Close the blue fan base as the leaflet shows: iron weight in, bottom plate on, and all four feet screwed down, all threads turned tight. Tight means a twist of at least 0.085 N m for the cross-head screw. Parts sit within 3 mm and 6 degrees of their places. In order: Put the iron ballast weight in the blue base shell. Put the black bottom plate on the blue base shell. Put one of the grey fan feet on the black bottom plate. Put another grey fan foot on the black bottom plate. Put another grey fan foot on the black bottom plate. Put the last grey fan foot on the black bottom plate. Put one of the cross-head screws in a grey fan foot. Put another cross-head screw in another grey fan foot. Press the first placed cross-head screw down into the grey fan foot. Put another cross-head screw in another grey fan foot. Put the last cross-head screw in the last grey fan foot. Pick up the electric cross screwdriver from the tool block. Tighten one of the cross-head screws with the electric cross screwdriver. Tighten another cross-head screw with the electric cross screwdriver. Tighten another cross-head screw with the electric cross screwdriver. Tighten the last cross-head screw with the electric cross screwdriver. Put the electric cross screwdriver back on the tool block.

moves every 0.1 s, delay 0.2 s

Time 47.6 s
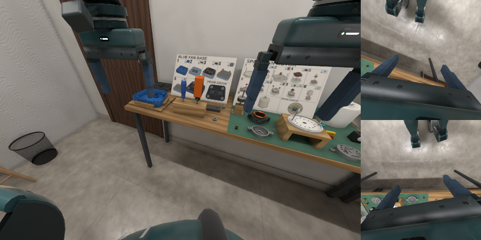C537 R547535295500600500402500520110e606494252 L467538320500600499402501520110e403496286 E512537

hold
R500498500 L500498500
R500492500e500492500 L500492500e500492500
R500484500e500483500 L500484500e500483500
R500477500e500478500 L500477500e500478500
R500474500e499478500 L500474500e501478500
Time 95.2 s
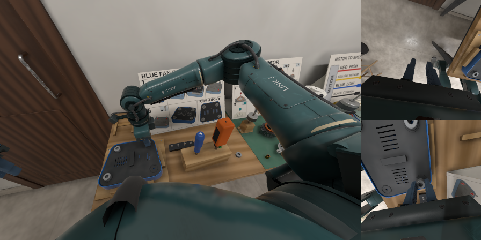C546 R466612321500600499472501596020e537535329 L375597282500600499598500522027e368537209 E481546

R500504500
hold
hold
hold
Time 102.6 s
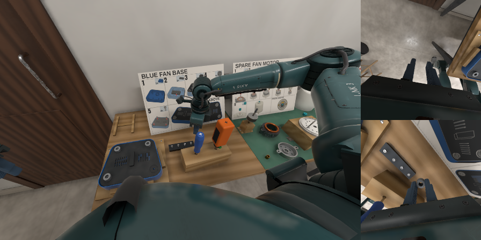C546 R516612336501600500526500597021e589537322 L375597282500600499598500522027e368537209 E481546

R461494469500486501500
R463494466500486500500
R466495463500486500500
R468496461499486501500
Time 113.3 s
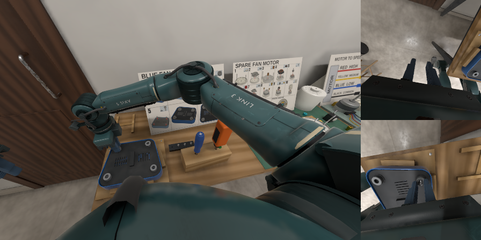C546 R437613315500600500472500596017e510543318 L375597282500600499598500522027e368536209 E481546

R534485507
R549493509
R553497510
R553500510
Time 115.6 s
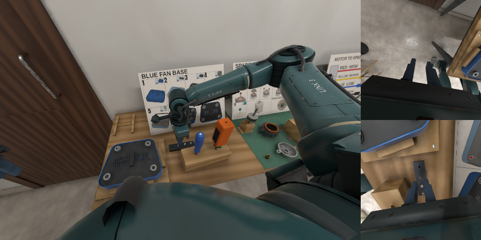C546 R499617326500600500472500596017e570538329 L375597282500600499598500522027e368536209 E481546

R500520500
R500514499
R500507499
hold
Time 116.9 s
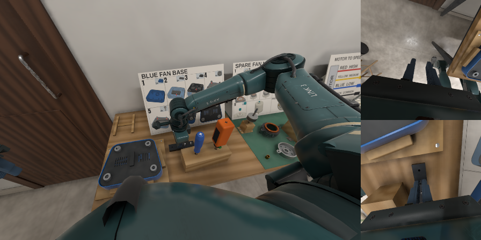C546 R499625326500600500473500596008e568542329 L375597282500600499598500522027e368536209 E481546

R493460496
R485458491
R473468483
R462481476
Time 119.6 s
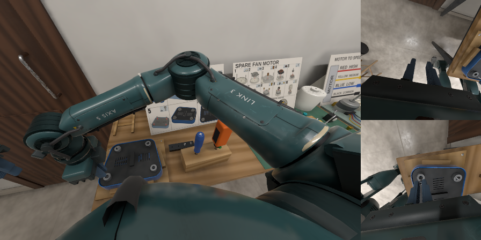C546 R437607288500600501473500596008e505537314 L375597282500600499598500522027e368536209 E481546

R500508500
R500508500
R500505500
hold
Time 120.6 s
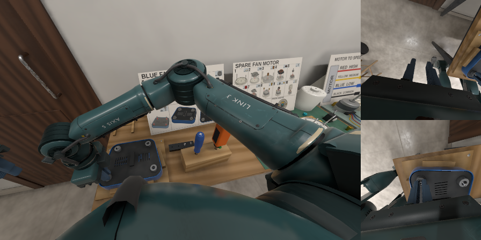C546 R437613288500600501472500596008e505541314 L375597282500600499598500522027e368536209 E481546

hold
R500494501
R500484504
R500481515499500503500
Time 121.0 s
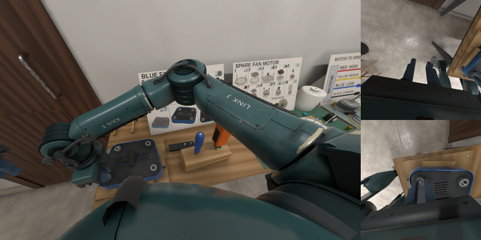C546 R437613288500600501472500596017e505541314 L375597282500600499598500522027e368536209 E481546

R500488533499500507500
R500495545498500509500
R499498548498499509500
R499499542498499507500
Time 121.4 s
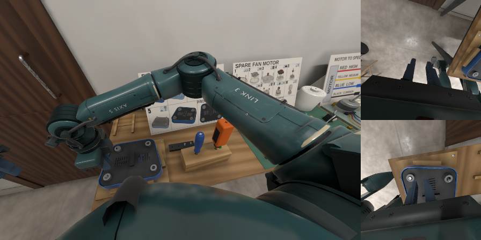C546 R437607298494600499473499596017e510538318 L375597282500600499598500522027e368536209 E481546

R499500533499500506500
R500500520
hold
hold
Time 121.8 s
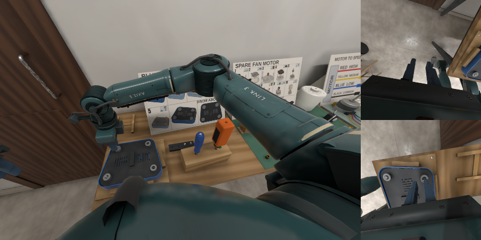C546 R437607314483599497472499596017e519541323 L375597282500600499598500522027e368536209 E481546

R500500500
hold
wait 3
R500503500500500498500
R500506501501500494500
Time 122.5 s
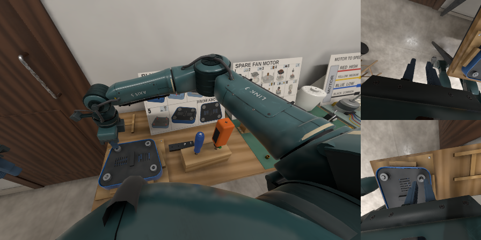C546 R437606315483599497472498596017e520541324 L375597282500600499598500522027e368536209 E481546

R500509501501500491500
R500510501502501490500
R501509501502501492500
R501507500501500495500
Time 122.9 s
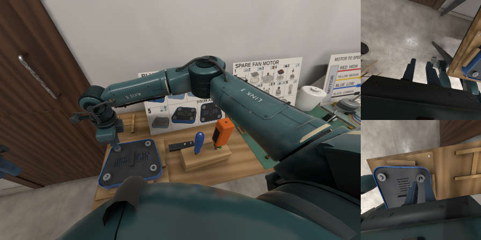C546 R437609315491600498472500596017e516542321 L375597282500600499598500522027e368536209 E481546

R500507500
R500507500
R500504500
hold
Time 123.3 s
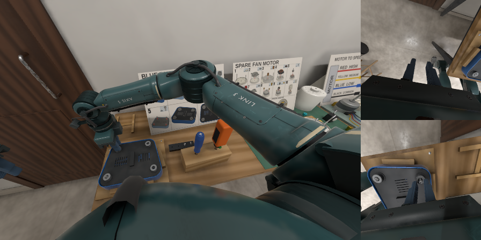C546 R437612316499600499472501596017e511543319 L375597282500600499598500522027e368536209 E481546

hold
R500500500500500500497
R500500500500500500496
hold
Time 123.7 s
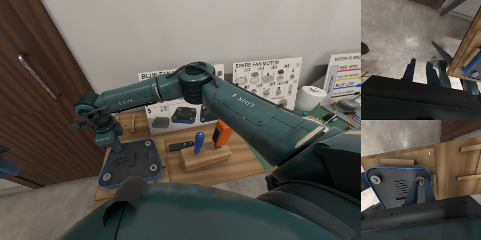C546 R437613316499600499472501596017e511544319 L375597282500600499598500522027e368536209 E481546

R500500500500500500497
hold
R500500500500500500497
hold
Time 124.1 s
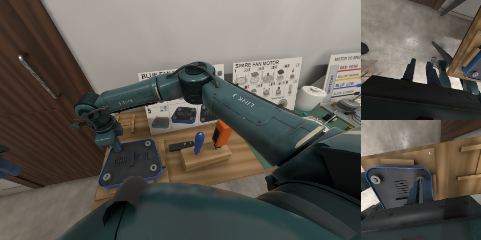C546 R437613316499600499472501596010e511544319 L375597282500600499598500522027e368536209 E481546

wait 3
R499500500
R498500500
R497500499501500499500
hold
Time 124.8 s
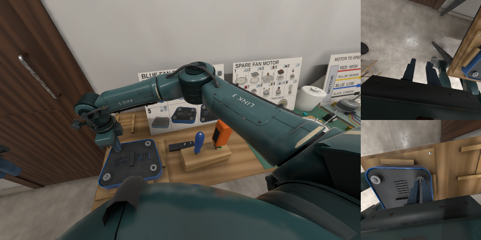C546 R437613316499600499472500596008e511544319 L375597282500600499598500522027e368536209 E481546

R499500500
hold
R499501500
hold
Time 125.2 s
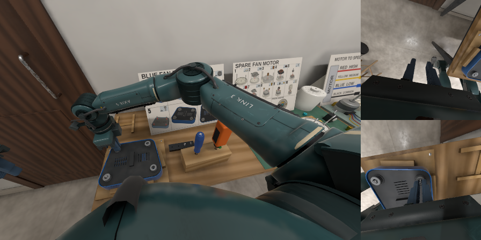C546 R436613315500600500473500596008e510544318 L375597282500600499598500522027e368536209 E481546

hold
hold
hold
R500500500501500498500
R500500500501500495500
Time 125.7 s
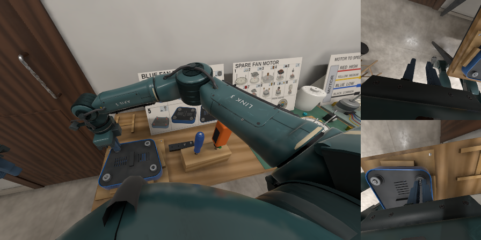C546 R436613315500600500473500596008e509544318 L375597282500600499598500522027e368536209 E481546

R500500500502500492500
R501499500502500491500
R501499500502500493500
R500499500501500495500
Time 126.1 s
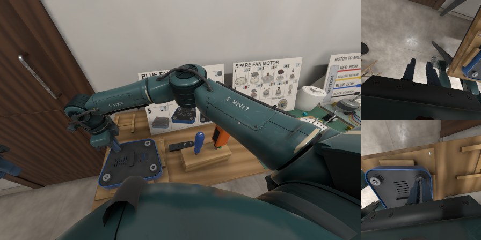C546 R436613315509600502472500596008e506544315 L375597282500600499598500522027e368536209 E481546

R500499500501500497500
hold
hold
hold
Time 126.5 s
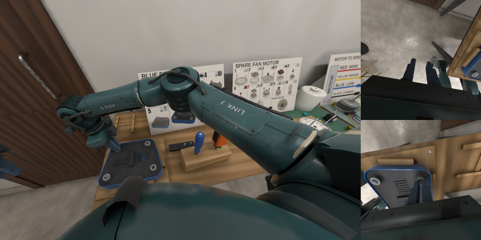C546 R436613315516599504472501596008e501544311 L375597282500600499598500522027e368536209 E481546

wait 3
R500500500500500497500
R500500500501500495500
R500500499501500495500
R500500500501500496500
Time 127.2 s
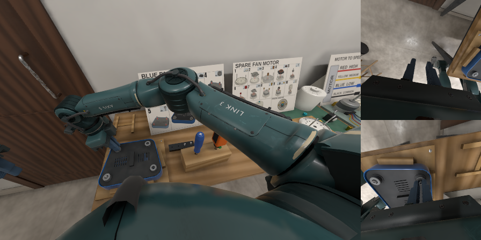C546 R436613315518598504473501596008e500544311 L375597282500600499598500522027e368536209 E481546

R500500500
hold
hold
hold
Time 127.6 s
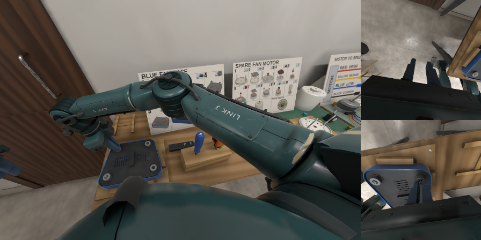C546 R436613315523597505473501596008e497544308 L375597282500600499598500522027e368536209 E481546

hold
R500500500500500501500
R500501500499500503500
R500501500499500503500
R500500500499500503500
hold
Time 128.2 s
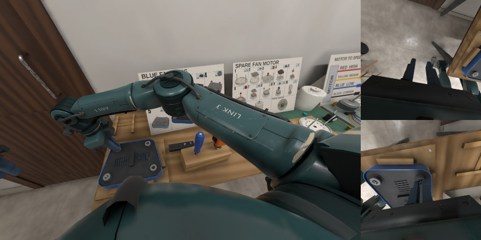C546 R436613315521598505473501596008e498544309 L375597282500600499598500522027e368536209 E481546

R500500501500500501509
hold
hold
hold
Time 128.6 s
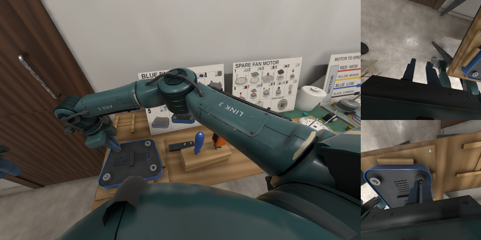C546 R436613315518598504473501596013e500544310 L375597282500600499598500522027e368536209 E481546

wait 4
R502488500
R506478501
R523481505499500501500
R541490507499500503500
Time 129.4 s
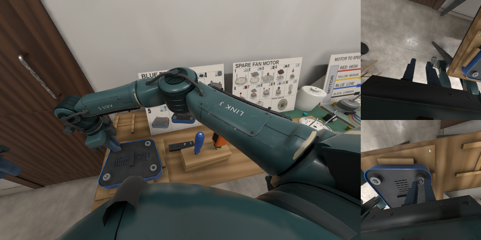C546 R437611315518598504472501596017e501543311 L375597282500600499598500522027e368536209 E481546

R550496509499500504500e552483531
R551498509498500503500e555487526
R550500508498500503500
R551500509498500503500
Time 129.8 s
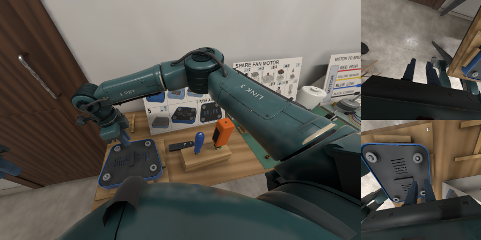C546 R451605318514599504472500596017e517535322 L375597282500600499598500522027e368536209 E481546

R552500509499500503500
R550500509499500503500
R550501509498501503500
R551501509498501503500
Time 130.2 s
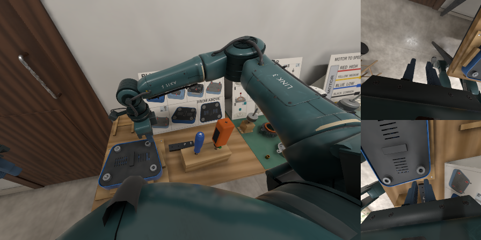C546 R474605322508600502472500596017e541533329 L375597282500600499598500522027e368536209 E481546

R550502508499500503500
R546505508499500503500
R534513506499500502500e537504491
R521521504
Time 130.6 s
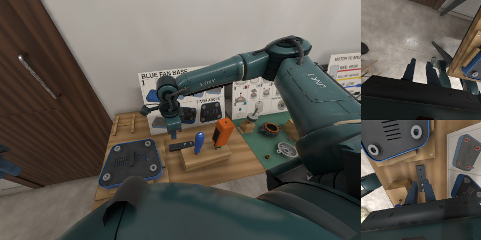C546 R496606326503600500472500596017e567533329 L375597282500600499598500522027e368536209 E481546

R509523501
R503522500500500500500
R501514500
hold
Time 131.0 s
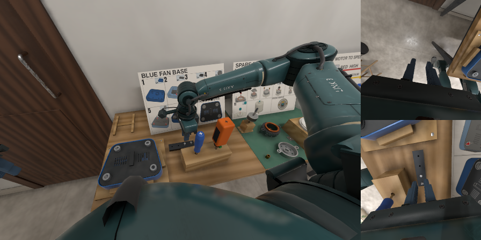C546 R506613328501600500472500596017e578536326 L375597282500600499598500522027e368536209 E481546

hold
hold
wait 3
R500511500
R499521501
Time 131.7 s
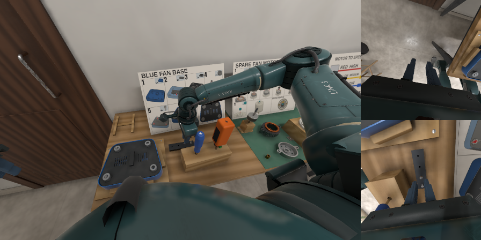C546 R506616328500600500472500596017e577538327 L375597282500600499598500522027e368536209 E481546

R499520501
R500514500
R501507499
hold
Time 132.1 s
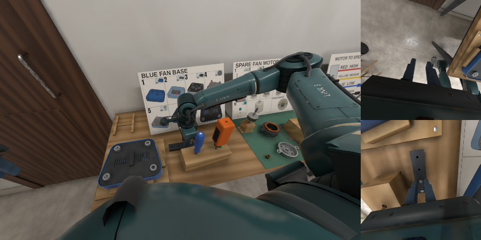C546 R506623328501600500472501596017e576541327 L375597282500600499598500522027e368536209 E481546

hold
R500500500501500501483
hold
R500500500500500500500
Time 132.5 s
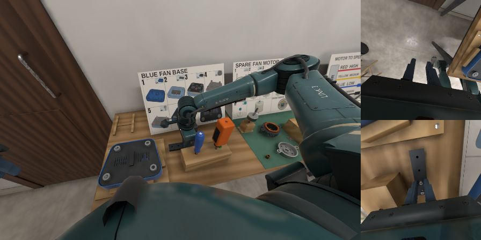C546 R506624328500600500472500596017e576542327 L375597282500600499598500522027e368536209 E481546

hold
hold
hold
R500486501
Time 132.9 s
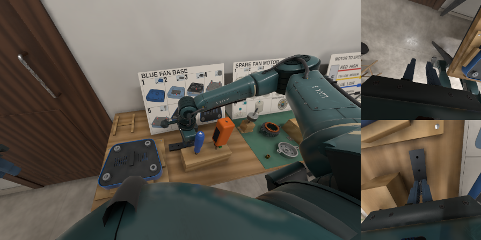C546 R506624328500600500472500596008e576542327 L375597282500600499598500522027e368536209 E481546

R498472500
R488464498
R475463496e479479504
R461471495
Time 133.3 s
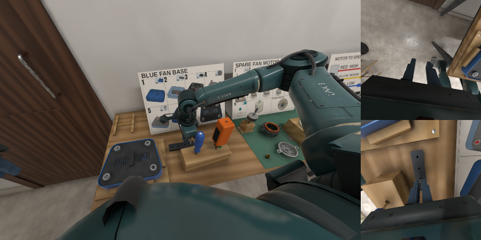C546 R505616328500600500472499596008e577540327 L375597282500600499598500522027e368536209 E481546

R452482493
R448488491
R448490491
R452491492
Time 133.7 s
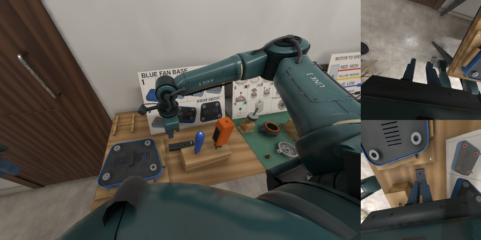C546 R488605325500600500472500596008e563533329 L375597282500600499598500522027e368536209 E481546

R459494494
R474503496
R488510498
R497509500
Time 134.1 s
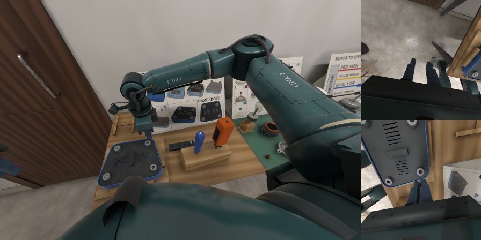C546 R468602322500600500472500596008e543533329 L375597282500600499598500522027e368536209 E481546

hold
hold
R500500500
hold
hold
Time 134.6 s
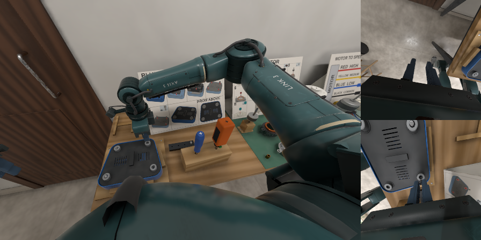C546 R467605321500600500472500596008e540535329 L375597282500600499598500522027e368536209 E481546

hold
R500508500
R500515500
R500515500
R500510500
R500508500
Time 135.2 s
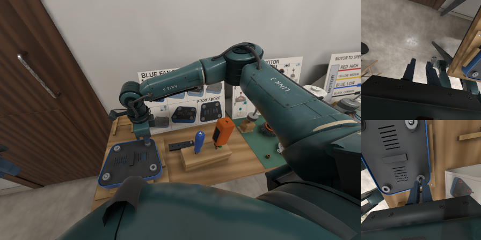C546 R467609321500600500472500596008e539536329 L375597282500600499598500522027e368536209 E481546

R500508500
hold
hold
hold
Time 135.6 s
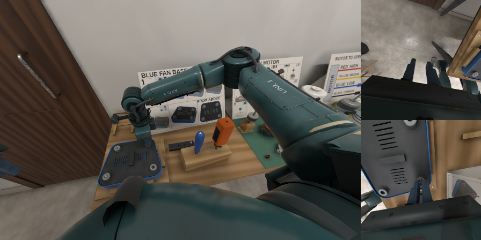C546 R467612321500600500472500596008e539539329 L375597282500600499598500522027e368536209 E481546

R500500500
hold
hold
R500500500500500500510
R500500500500500500509
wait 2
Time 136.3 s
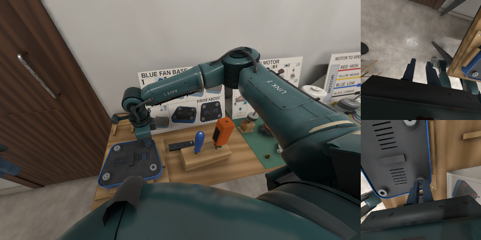C546 R467612322500600500472500596015e539539329 L375597282500600499598500522027e368536209 E481546

R500493500
R500480500e500485499
R509475505e510482500
R525481513e528490503
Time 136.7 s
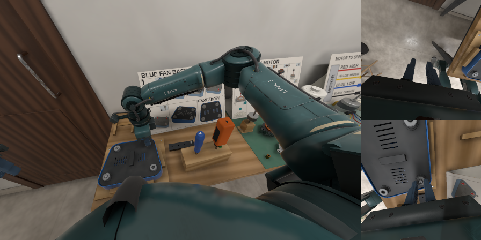C546 R467610321500600500472500596017e539538329 L375597282500600499598500522027e368536209 E481546

R539494519e538496503
R545507520e545503502
R547516515e545506499
R550518510499500499500
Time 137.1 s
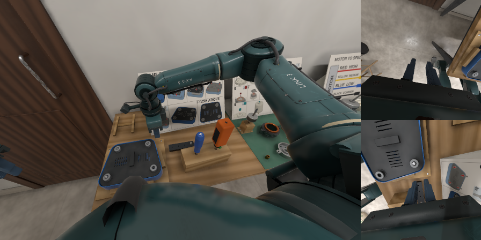C546 R479605327500600500472500596017e549534330 L375598282500600499598500522027e368536209 E481546

R551517504
R551516498
R545515495
R535511495
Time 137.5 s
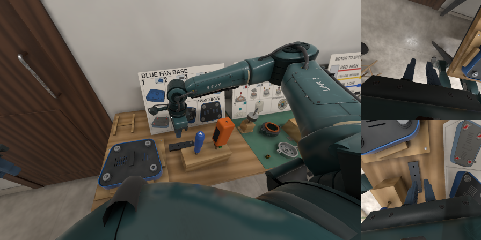C546 R500612331500600500472500596017e570536329 L375597282500600499598500522027e368536209 E481546

R521507496
R509503498
hold
hold
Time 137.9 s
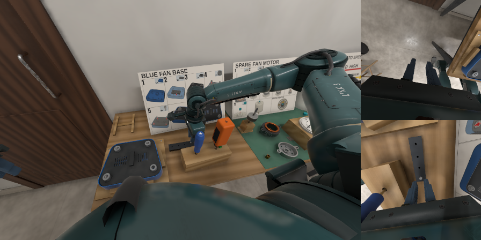C546 R513616329500600500472500596017e584539324 L375597282500600499598500522027e368536209 E481546

hold
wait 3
R500510501
R500520501
R500520500
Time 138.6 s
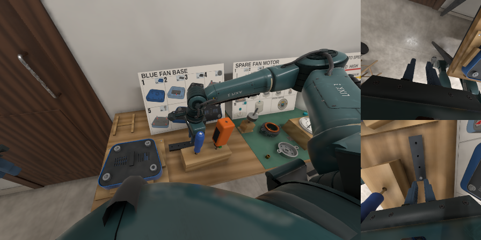C546 R513617329500600500472500596017e584539324 L375597282500600499598500522027e368536209 E481546

R500514500501500501500
R500507500
hold
hold
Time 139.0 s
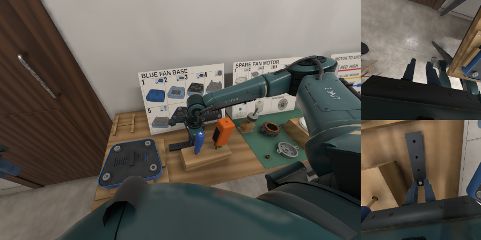C546 R514624329500600500472500596017e583542325 L375597282500600499598500522027e368536209 E481546

R500500500500500500483
hold
hold
hold
hold
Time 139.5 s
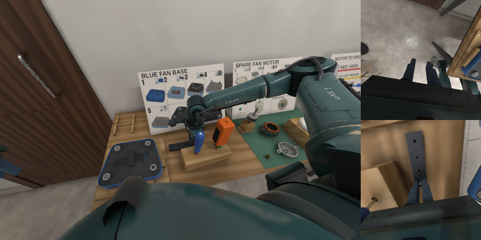C546 R513624329500600500472500596009e583543325 L375597282500600499598500522027e368536209 E481546

hold
R499487501
R495475500e499484500
R478473498
R462477495
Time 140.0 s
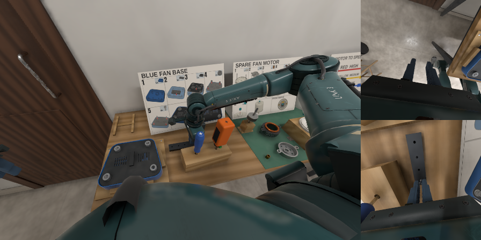C546 R513621330499600501472499596008e584542324 L375597282500600499598500522027e368536209 E481546

R455480489
R456482481
R460484471500500500500
R466485462
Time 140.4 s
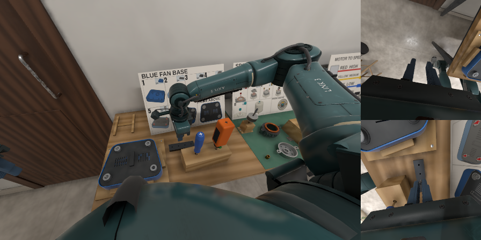C546 R497611326500600500472500596008e572537328 L375597282500600499598500522027e368536209 E481546

R472487457e464489501
R477488456
R479490458499500500500
R482493463
